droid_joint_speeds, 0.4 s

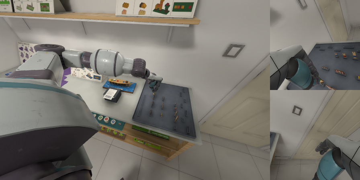R joints 109 56 -51 119 -108 102 -127, 648 -246 496, 0 0 -100, 100 0 0, 119, tips 21 -14 152, 30 130 154, 6 130 155. L joints 89 80 -78 127 51 -49 48, 621 326 164, 8 -5 -100, -97 21 -9, 0, tips 21 -46 153, 25 -65 155, 9 -55 82. Torso joints 474. Base. Head 48 44. Camera 175 61 639, 49 53 -69, 74 -68 0

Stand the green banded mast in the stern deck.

[0.00, 0.00, 0.00, 0.00, 0.00, 0.00, 0.00, 0.00, 0.000, 0.000, 0.000, 0.000, 0.000, 0.000, 0.000, 0.000, 0.000, -0.12, 0.32, 0.07, -0.08, -0.06, 0.07, 0.24, 1.00, 0.000, 0.000, 0.000, 0.000, 0.000, 0.000, 0.000, 0.000, 0.000, 0.000, 0.000, 0.000, 0.000, 0.00, 0.00]
